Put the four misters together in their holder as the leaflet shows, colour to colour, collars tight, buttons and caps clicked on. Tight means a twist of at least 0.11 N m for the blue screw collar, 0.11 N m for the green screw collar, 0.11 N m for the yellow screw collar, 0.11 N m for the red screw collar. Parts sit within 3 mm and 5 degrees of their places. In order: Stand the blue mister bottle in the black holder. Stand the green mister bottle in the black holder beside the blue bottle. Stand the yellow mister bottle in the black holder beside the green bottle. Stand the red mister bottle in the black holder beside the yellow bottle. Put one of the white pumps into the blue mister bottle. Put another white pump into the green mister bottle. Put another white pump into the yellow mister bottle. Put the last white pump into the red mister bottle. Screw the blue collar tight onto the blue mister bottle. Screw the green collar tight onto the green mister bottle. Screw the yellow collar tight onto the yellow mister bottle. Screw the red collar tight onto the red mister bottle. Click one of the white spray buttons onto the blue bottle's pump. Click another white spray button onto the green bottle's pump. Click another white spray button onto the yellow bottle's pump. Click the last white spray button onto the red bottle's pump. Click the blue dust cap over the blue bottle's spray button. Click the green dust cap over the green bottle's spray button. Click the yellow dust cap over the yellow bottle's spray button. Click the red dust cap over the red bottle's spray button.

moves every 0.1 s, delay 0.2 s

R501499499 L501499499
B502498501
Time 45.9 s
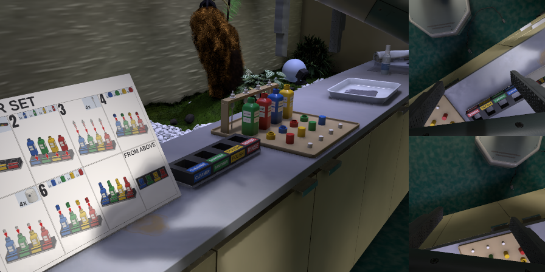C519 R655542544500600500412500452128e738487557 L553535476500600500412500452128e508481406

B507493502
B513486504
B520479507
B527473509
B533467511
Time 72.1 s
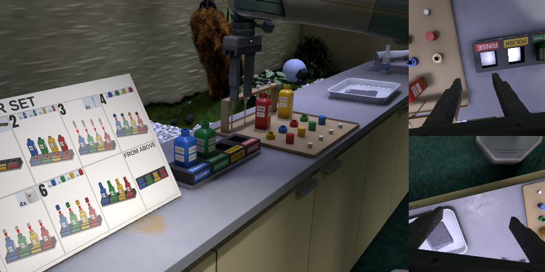C519 R667542652500600500414500448128e748491669 L529579563500600500440499420059e529505476

L539501562e502491568
L539501562e505493569
L539501562e508496568
L540501561e512497570
L539501561501500500503e515498568
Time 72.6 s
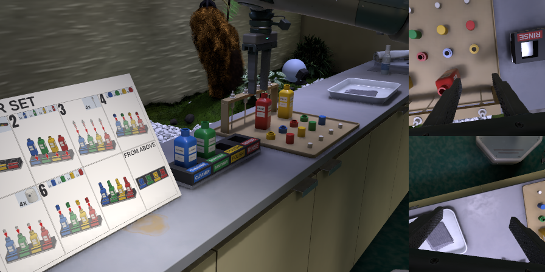C519 R667542652500600500414500448128e749491669 L545580590500600499440500420059e530499507

L539501562e519499569
L539501561e522501568
L539501561e525502566
L539501561e529503566
L538501560
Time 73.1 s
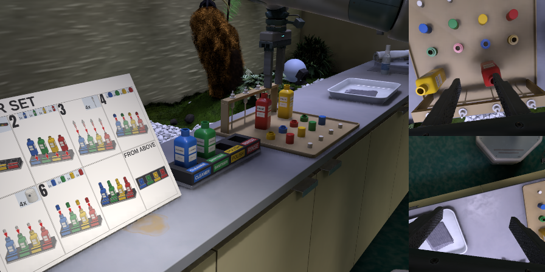C519 R667542652500600500414500448128e749491669 L559581612500600499440500420062e535499529

L535501554
L528501544
L519500530
L511500516
hold
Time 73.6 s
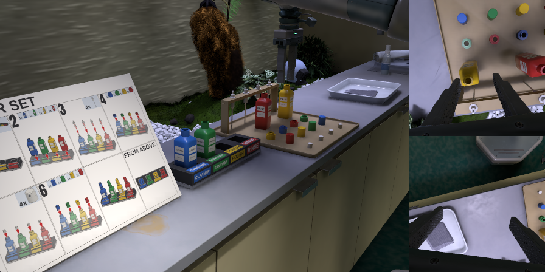C519 R667542652500600500414500448128e749491669 L573581634500600499440500420062e547500552

hold
L500499499
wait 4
L498499498
hold
hold
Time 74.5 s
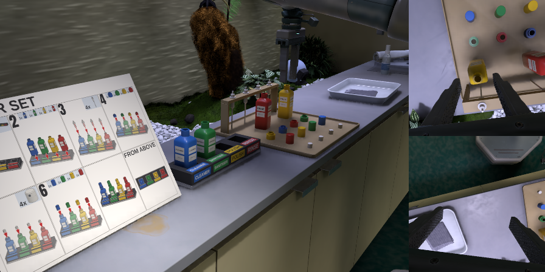C519 R667542652500600500414500448128e749491669 L575582637500600500440500420062e549500556

hold
L500499498
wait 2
L500508498500498500500
L499517499500497500495
L499530499500497500500
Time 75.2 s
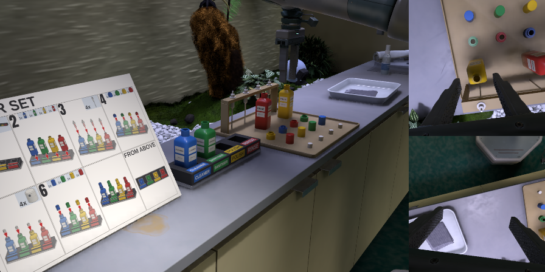C519 R667542652500600500414500448128e749491669 L574582636500600500440500420062e549500555

L499537499500497500497
L500537499
L500531498
L501521499
L500514499e502506504
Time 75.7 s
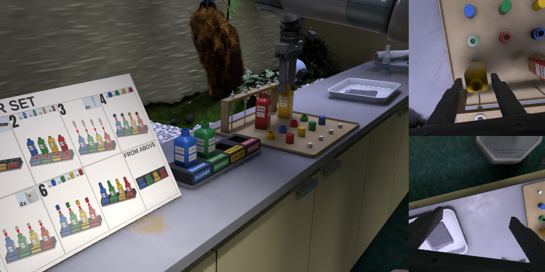C519 R667542652500600500414500448128e749491669 L574595636500600500443500418055e549508557

Le502502503
hold
hold
L501499499500500500460
L501499498500500500460
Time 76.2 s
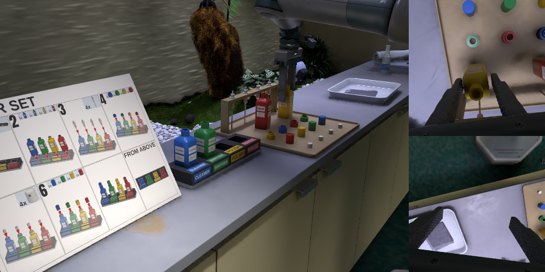C519 R667542652500600500414500448128e749491669 L574599636500600500443500418055e549509557

L500499498500500500460
L500499499500500500490
L500497499500500500490
L500488499500500500490
L500475499
L500456499
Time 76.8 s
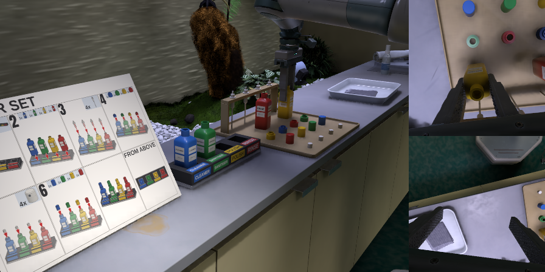C519 R667542652500600500414500448128e749491669 L574599636500600500443500418042e549509557

L500440499
L500430498
L499427497
L495436490
L490449480
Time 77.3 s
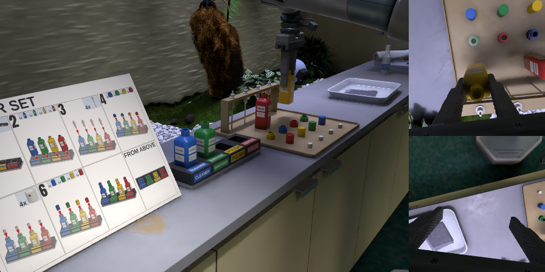C519 R667542652500600500414500448128e749491669 L574579636500600500443500418042e549498555

L480469464e484482466
L472485450500501500500e475490452
L465496439e470497443
L463502434e470502438
L462503433
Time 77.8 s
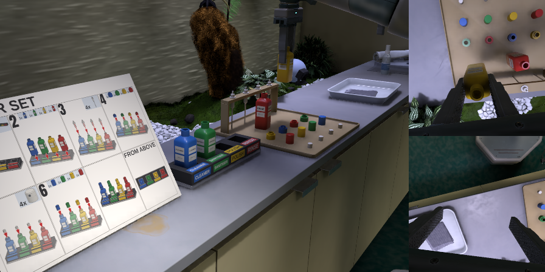C519 R667542652500600500414500448128e749491669 L567564626499600501442500418042e543490541

L463504433499501499500
L463505433
L463507433e482511434
L462510434e486512435
L463513434499501500500
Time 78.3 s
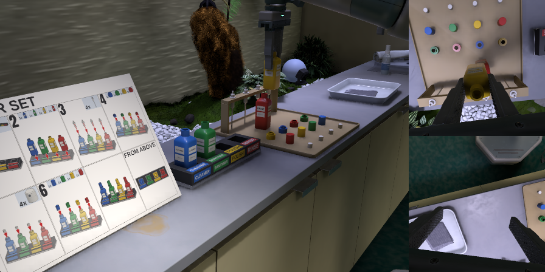C519 R667542652500600500414500448128e749491669 L552565600500600500442500419042e532493514

L463517435
L464519436
L464520436
L464521436500501501500e501522437
L464521435e505520438
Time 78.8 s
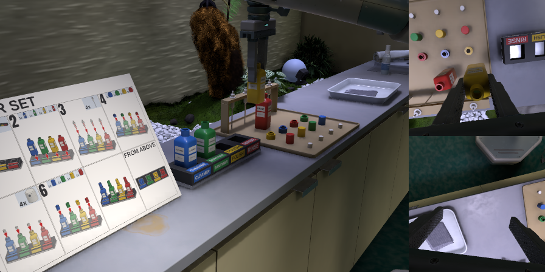C519 R667542652500600500414500448128e749491669 L539571577500600500441500419042e529498492

L464521436e508520440
L464521436e511520442
L465521438
L469518444
L474515453499501500500
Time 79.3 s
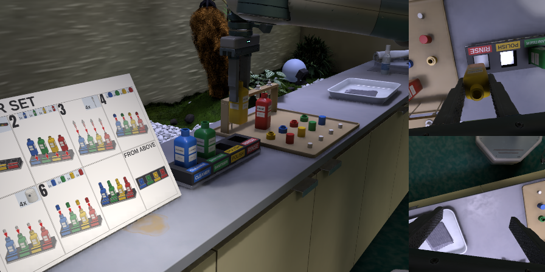C519 R667542651500600500414500448128e749491669 L524579552500600500440500420042e531507467

L482510467
L489506479
hold
hold
hold
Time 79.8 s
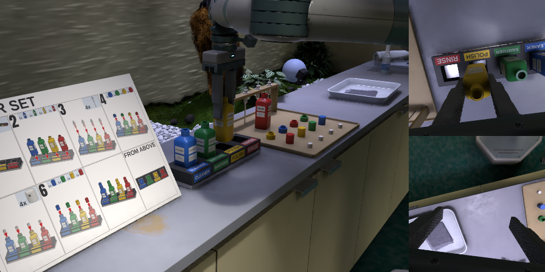C519 R667542651500600500414500448128e748491669 L514585535500600500439500421042e535513453

hold
hold
hold
L502499500
L503498501
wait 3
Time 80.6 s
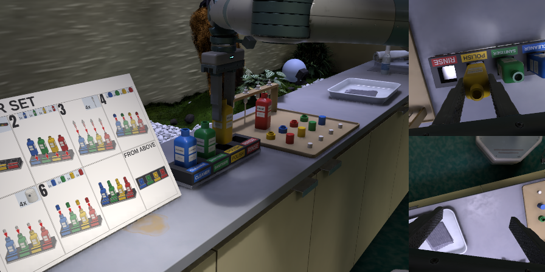C519 R667542651500600500414500448128e748491669 L513586534500600500439500420042e535513452

hold
L501505500
L501511500
L501516500
L501518500
L501517500
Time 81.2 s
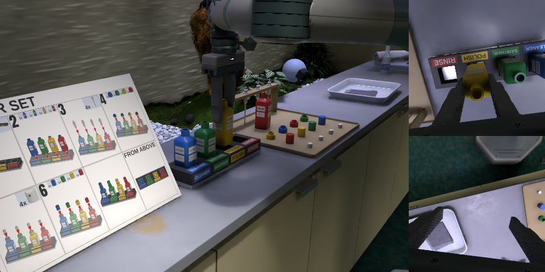C519 R667542651500600500414500448128e748491669 L514589534500600499439500421042e535514452

L501517499
L501516500
L501515500
L501511500
hold
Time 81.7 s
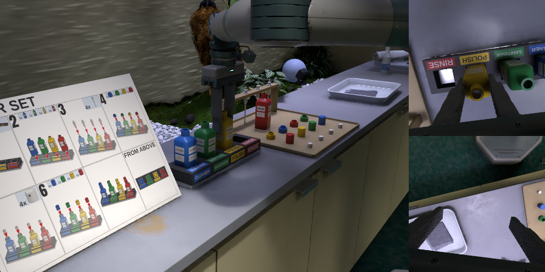C519 R667542651500600500414500448128e748491669 L514596535500600499439500421042e535516453

hold
L501500499
hold
hold
L501500499500500500514
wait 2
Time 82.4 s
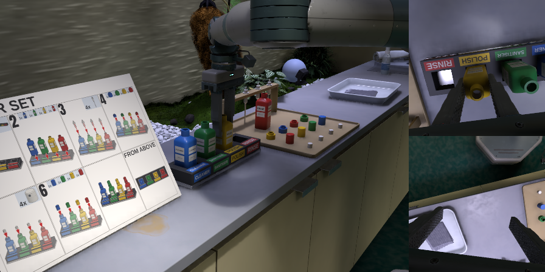C519 R667542652500600500414500448128e748491669 L514597535500600500439500421042e535516453

hold
L501493499
L501483500
L501469500e501489499
L501453501
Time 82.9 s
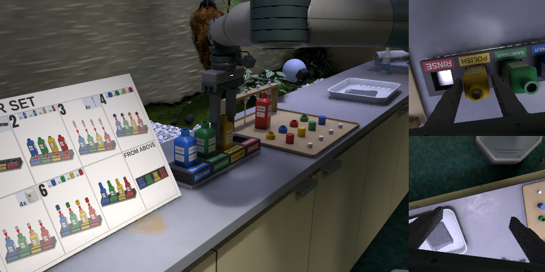C519 R667542651500600500414500448128e748491669 L513597534500600500439500421056e535516453

L505449507
L510455517
L518470531500500500500
L524485545
L530495556500500500503
